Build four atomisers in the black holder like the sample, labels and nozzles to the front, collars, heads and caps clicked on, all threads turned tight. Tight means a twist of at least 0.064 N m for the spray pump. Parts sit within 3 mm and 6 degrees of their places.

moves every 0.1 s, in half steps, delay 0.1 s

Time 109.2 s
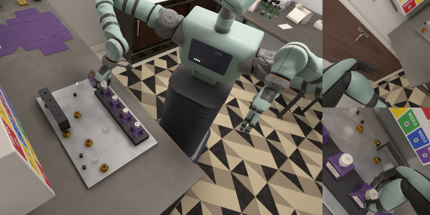C550 R460672410501598519434515426028t512519605i520559606m505559606e454600487 L585617338500600500550500587081t513510603i518411604m503410605e669593349

R504496502499392498500
R504496502497396499500
R502498503499396498500
R502498503499392498500
R504496502499390498500
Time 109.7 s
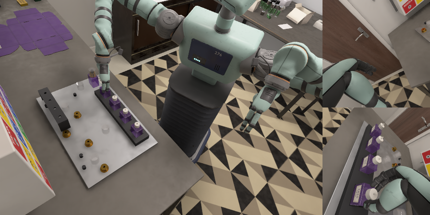C550 R460672410484598510537515408028t512519605i520559606m505560606e457598493 L585617338500600500550500587081t513510603i518411604m503410605e668593349

R502496503500390500500
R502496503500390500500e480514451
R502496503499390498500
R502496503500392500500
R500498504500394500500
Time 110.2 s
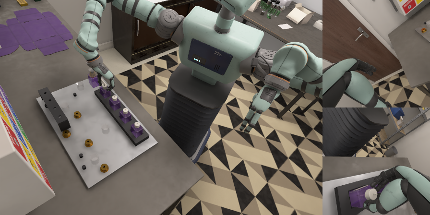C550 R460672410485598491598514485028t512519605i520559606m505560606e452602481 L585617338500600500550500587081t513510603i518411604m503410605e668593349

R499498503500422500500
R501498502501466502500
hold
hold
Rt500504500i500497500m500498500
